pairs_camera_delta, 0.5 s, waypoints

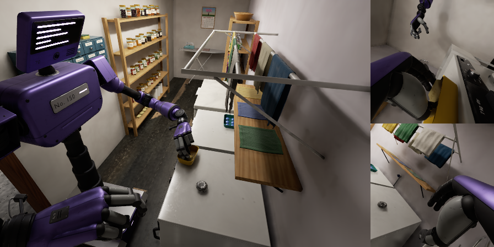R -196 312 574, 51 57 65, 77 -64 -5, 80, tips 27 29 218, 41 135 219, 11 136 219, -17 70 115, -37 69 105. L 12 222 1233, 36 93 -13, 28 2 96, 50, tips 26 -43 218, 41 -119 219, 11 -119 219, -17 -75 98, -40 -73 89. Camera 936, 3 -83 -56

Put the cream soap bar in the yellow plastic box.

R: position x=+0 y=+0 z=+0 grip=-1 thumb thumb_x=+0 thumb_y=+0 thumb_z=+0 index index_x=+0 index_y=+1 index_z=+0 middle middle_x=+0 middle_y=+0 middle_z=+0 ring ring_x=+0 ring_y=+1 ring_z=+0 little little_x=+0 little_y=+0 little_z=+0 | L: position x=+0 y=+0 z=+0 grip=+12 thumb thumb_x=+0 thumb_y=+6 thumb_z=+0 index index_x=+0 index_y=-8 index_z=+0 middle middle_x=+0 middle_y=-7 middle_z=+0 ring ring_x=+1 ring_y=+1 ring_z=+3 little little_x=+1 little_y=+0 little_z=+2
